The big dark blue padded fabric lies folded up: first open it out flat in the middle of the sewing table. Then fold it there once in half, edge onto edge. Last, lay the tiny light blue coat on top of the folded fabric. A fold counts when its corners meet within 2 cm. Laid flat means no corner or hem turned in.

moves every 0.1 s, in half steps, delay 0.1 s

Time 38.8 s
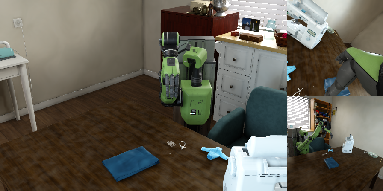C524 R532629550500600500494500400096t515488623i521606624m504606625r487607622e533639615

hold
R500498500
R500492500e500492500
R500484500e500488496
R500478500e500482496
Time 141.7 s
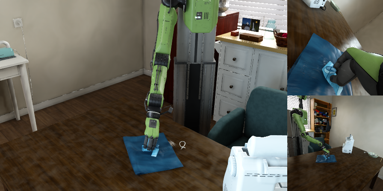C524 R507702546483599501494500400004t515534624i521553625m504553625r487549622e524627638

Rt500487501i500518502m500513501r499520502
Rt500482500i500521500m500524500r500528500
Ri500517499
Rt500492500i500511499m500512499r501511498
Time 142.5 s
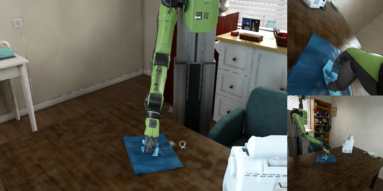C524 R507702546483599501494500400050t515514625i521579626m504579625r488580622e524627638

Rt500497500i500503500m500503500r500503500
R500498502m500504500r500504500
R500498504r500503500
R500498506t500495500i500505500m500505500r500505500
R500496504i500504500r500503500
R500496504t500493500i500507500m500506500r500506500
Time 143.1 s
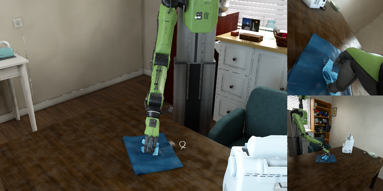C524 R507702547483598501494500400060t515510625i521584626m504585625r488585622e524628639

R500498504i500504500
R500498506t500493500i500506500m500507500r500507500
R500496504
R500496504500500500500t500493500i500507500m500507500r500507500
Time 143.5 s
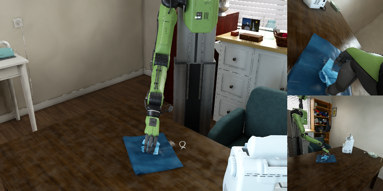C524 R507701548483598501494500400074t515502625i521591626m504592625r488592622e524629640

R500494506
R500482510t500496500i500504500m500504500r500504500
R500462512500500502500t500497500i500503500m500504500r500504500
R503440520r500503500
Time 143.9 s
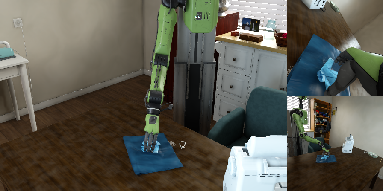C524 R507698550482598501494500400087t515496625i521598626m504598625r488598622e524630643

R503426528500500502500t500497499i500503500m500503500r500503500
R497420534500502504500
R491420538500504504500t500497499i500503499m500503500r500503500
R487424542502506504500
